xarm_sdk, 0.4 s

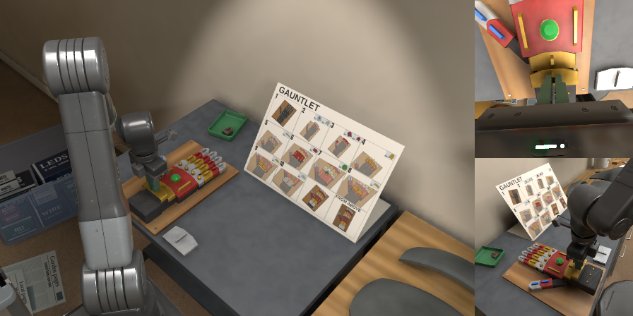R 341 284 74, 5 0 -100, 6 -100 1, 5. Base. Camera -113 -556 1057, 49 53 -69, 73 -68 0
arm.set_servo_cartesian([340.7, 284.5, 74.1, 179.7, -2.8, 3.5])
arm.set_gripper_position(37)
base.move(0.0, 0.0, 0.0)

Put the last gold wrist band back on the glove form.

arm.set_servo_cartesian([339.7, 284.7, 68.7, 179.7, -2.8, 3.4])
arm.set_gripper_position(0)
